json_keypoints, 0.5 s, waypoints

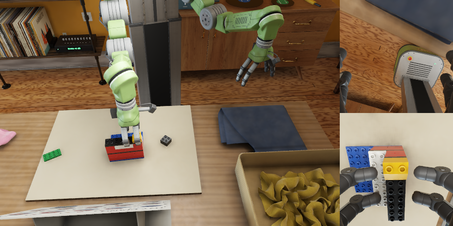R 611 -220 125, 2 1 -100, 100 -10 2, 42, tips 19 -29 131, 18 29 131, -18 28 130, -18 -28 130. L 427 327 143, 0 0 -100, 20 -98 0, 126, tips 18 74 147, 18 -74 147, -18 -74 147, -18 74 147. Base. Camera 1218 -214 824, -69 15 -71, 23 97 -2
{"right": {"points": [609.2, -220.2, 245.5, 580.4, -216.5, 125.0, 641.9, -222.6, 126.0], "thumb": [18.8, -29.2, 130.5], "index": [18.4, 28.5, 130.6], "middle": [-18.4, 28.0, 130.4], "ring": [-18.4, -28.4, 130.1]}, "left": {"points": [427.4, 327.4, 263.1, 442.1, 255.4, 143.4, 412.3, 398.4, 142.9], "thumb": [18.4, 74.0, 146.6], "index": [18.4, -74.1, 146.5], "middle": [-18.4, -74.1, 146.5], "ring": [-18.4, 74.1, 146.5]}, "base": [0.0, 0.0, 0.000]}

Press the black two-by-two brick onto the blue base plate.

{"right": {"points": [581.9, -136.1, 234.2, 553.7, -147.3, 114.1, 610.1, -123.1, 114.3], "thumb": [18.8, -29.1, 130.5], "index": [18.4, 28.9, 130.5], "middle": [-18.4, 28.0, 130.5], "ring": [-18.4, -28.6, 130.0]}, "left": {"points": [427.3, 328.0, 262.9, 441.9, 255.9, 143.2, 412.1, 398.9, 142.5]}}
